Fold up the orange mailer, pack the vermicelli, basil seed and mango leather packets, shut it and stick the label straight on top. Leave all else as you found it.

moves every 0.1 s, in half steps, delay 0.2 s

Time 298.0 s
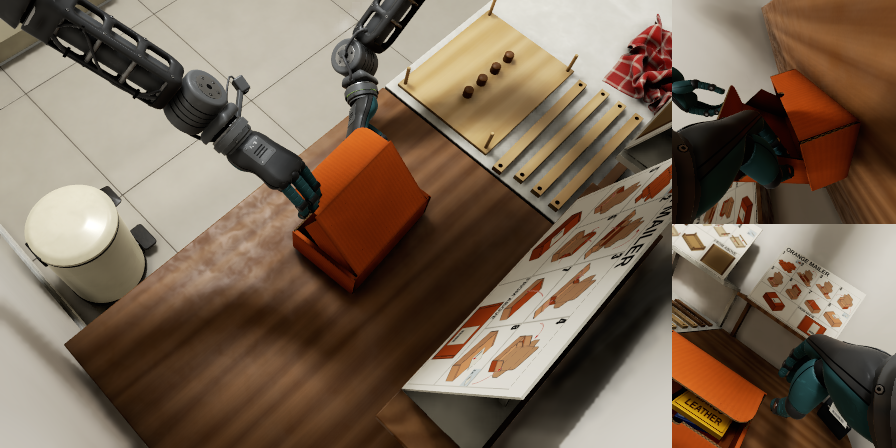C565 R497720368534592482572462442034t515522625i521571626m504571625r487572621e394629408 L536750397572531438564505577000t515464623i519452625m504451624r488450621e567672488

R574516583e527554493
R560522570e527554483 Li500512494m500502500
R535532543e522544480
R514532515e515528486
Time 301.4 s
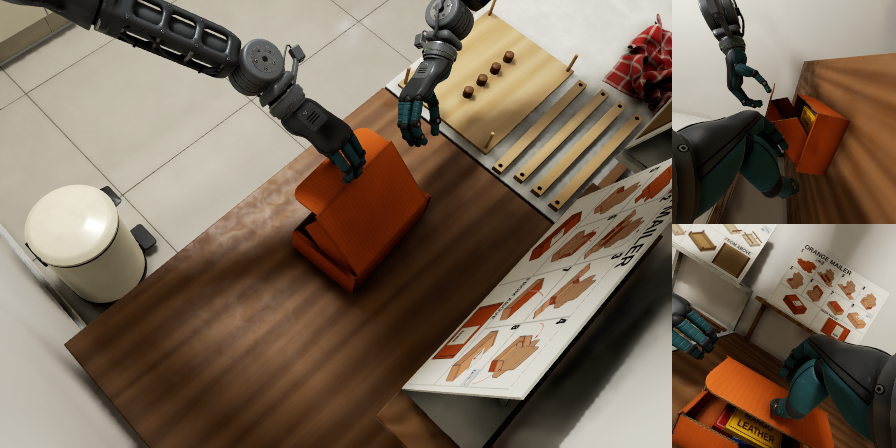C565 R513727385534592482571462441034t515522624i521571626m504571625r487572621e402643408 L554743410520574435575531558045t515484625i521423625m504423626r488422621e615652497

L512518429521496534500
L508520424523494534500
L508520424523494534500
Rt500501500 L506522424523494534500
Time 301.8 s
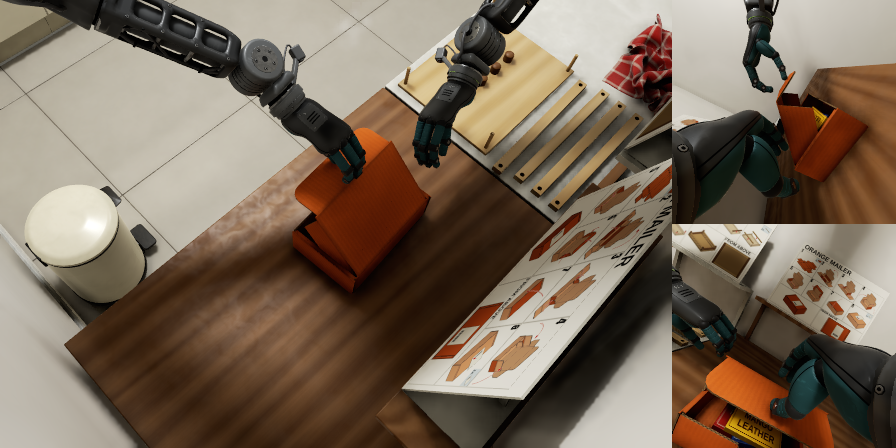C565 R513727385534592482571462441034t515522624i521571626m504571625r487572621e402643408 L557746396499585448565540564045t515484625i521423625m504423626r488422621e621655485

L504524425520494532500
Rt499500500 L496526423519494528500
L477532423515496521500
L452538423509498512500
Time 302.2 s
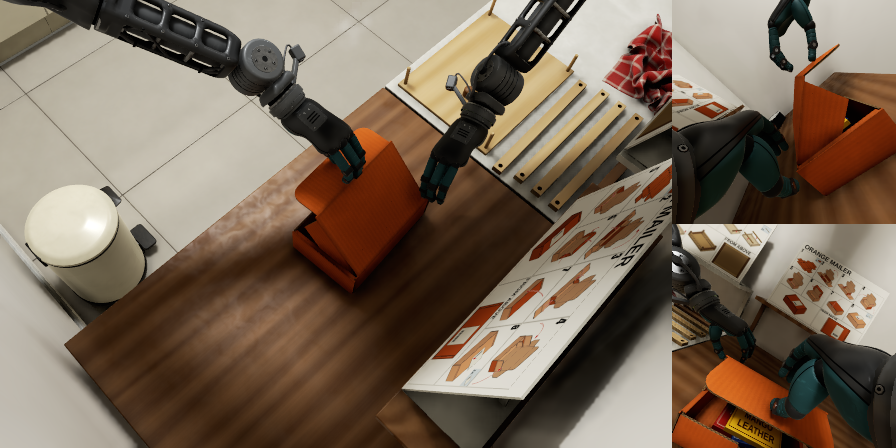C565 R513727385534592482571462441034t515523624i521571626m504571625r487572621e402643408 L557751382483589459554544572045t515484625i521423625m504423626r488422621e624658466

L435542427
L431542435e430544441
L442532455e437536462
L459516485
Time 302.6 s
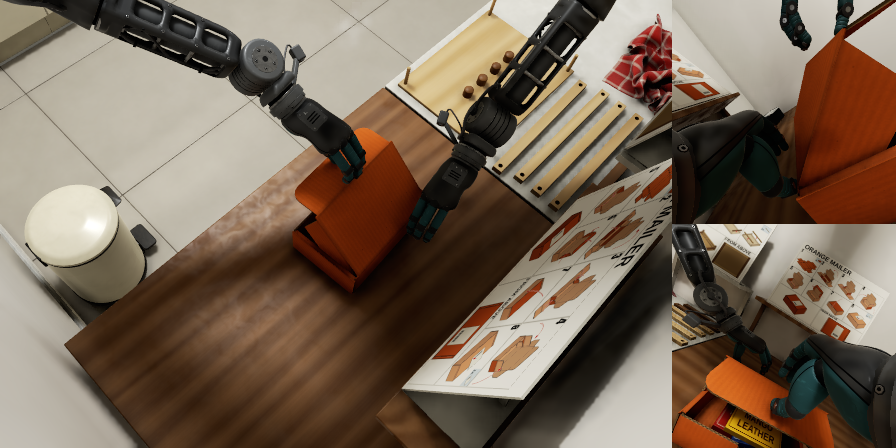C565 R513727385534592482571462441034t515523624i521571626m504571625r487572621e402643408 L545760366476590464550544575045t515484625i521423625m504423626r488422621e614666449

L477506508
Lt501499500
L497500503
Rt501499501
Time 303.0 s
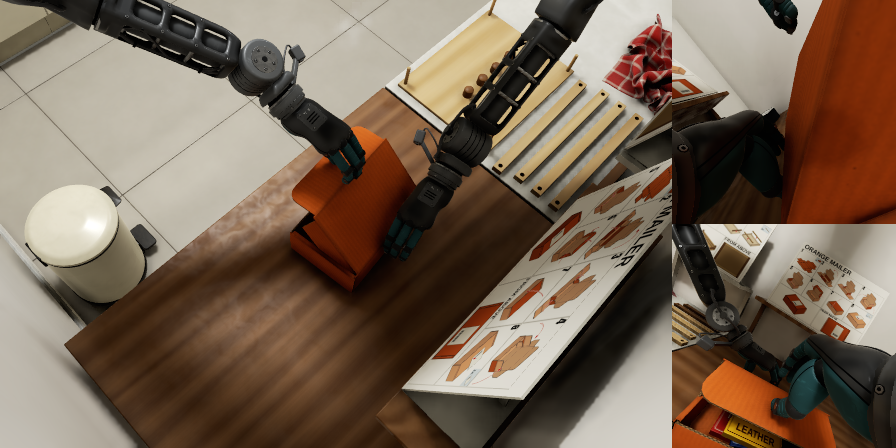C565 R513727385534592482571462441034t514523624i521571626m504571625r487572621e402643408 L539762364476590464550543575045t514484625i521423625m504423626r488422621e609669448

hold
hold
hold
Lt501500499
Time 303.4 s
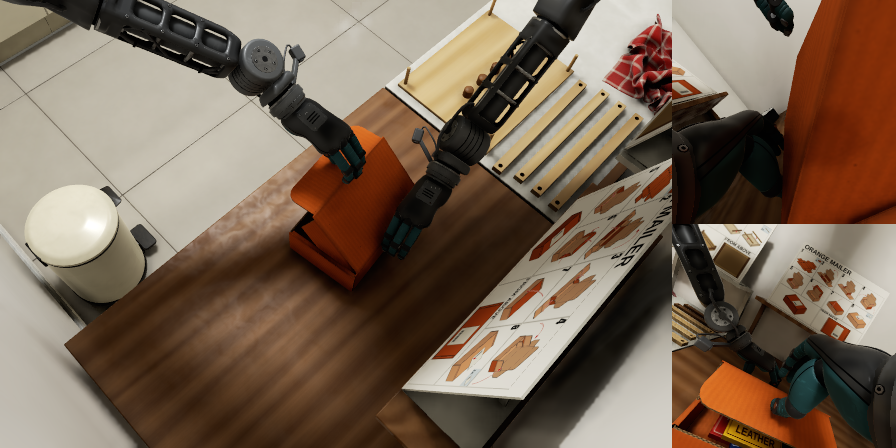C565 R513727385534592482571462441034t515522625i521571626m504571625r487572621e402643408 L539762364476590464550543575045t515483625i521423625m504423626r488422621e609669448

R496504501500498498500t500499500
R486512503494492493500t500499499 L498500500500502500500
R480522503488490486500 L496500501500506500500
R486532501482494478500 L498500500500506500500
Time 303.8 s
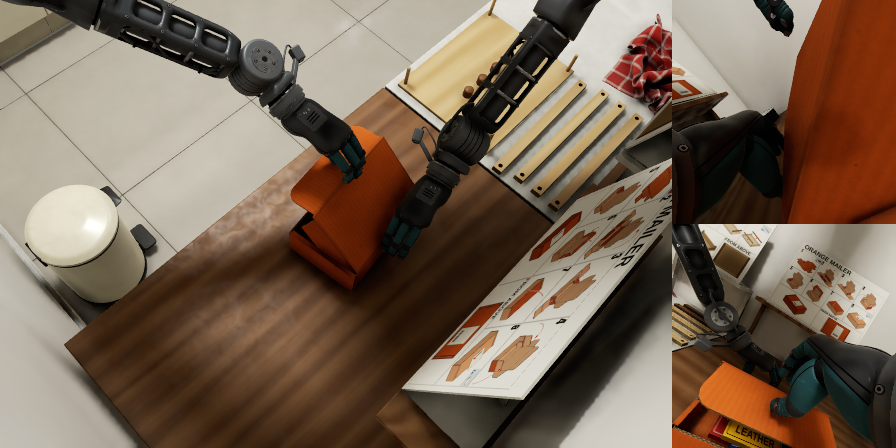C565 R512727385535592482571461442034t515523625i521571626m504571625r487572621e401643405 L539762364476590464550543575044t515483624i521423625m504423626r488422621e609669448

R496536501479498472500 L498500500500506500500
R504536499478498470500 Lt500500501
R505536497478498470500t499498501
R507542496478500470500
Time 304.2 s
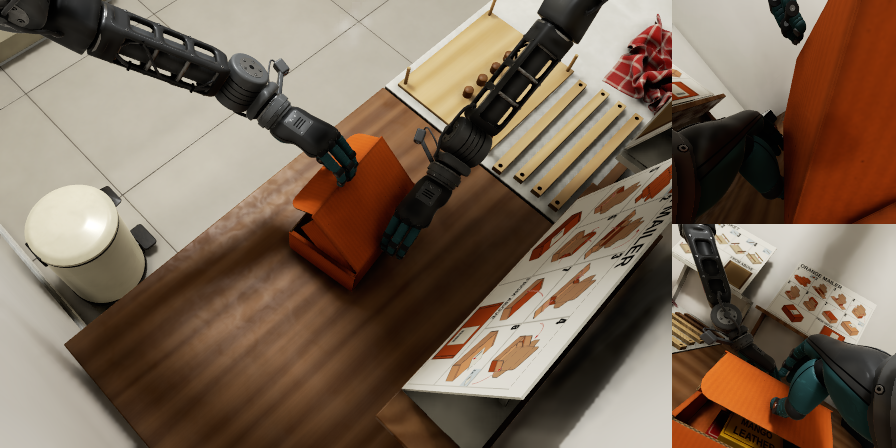C565 R510733386550582473566443451034t515523624i521571626m504571625r487572621e404649396 L539762364475590465553543573045t516483624i520423625m504423626r488422621e611668445

R504550499481500472500t499498501 Li501500500
R499558502484500475500
R492558508488500484500t500492500i500507500m500507500r500507500
R486546512497500495500t500491500i500508500m500508500
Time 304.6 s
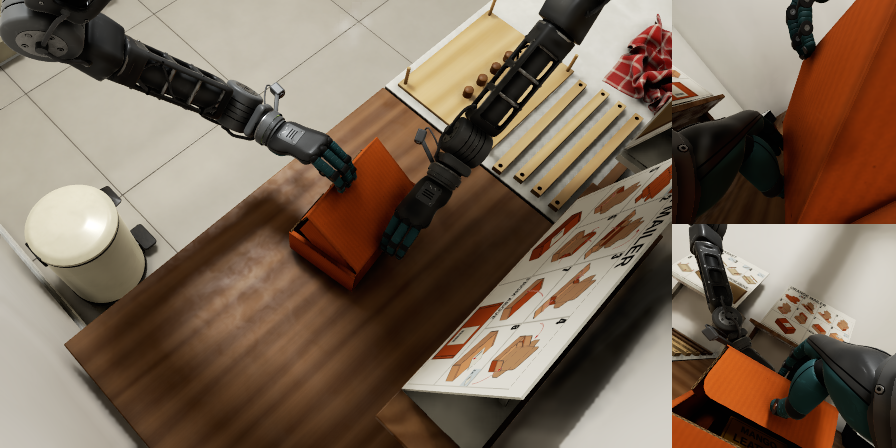C565 R511743385566564461552424461036t515521625i521572626m504572625r487572621e415660395 L539762364474590465553543573045t516483625i521423625m504423626r488422621e611668445

R482532513503500505500t500491499i499508499m500508499r500506500 Li501500500
R479524513507500511500r500503500
R479522515510500514500t500494500i500503500m500505500r501505500
R481522515512500516500t500499500m500503500
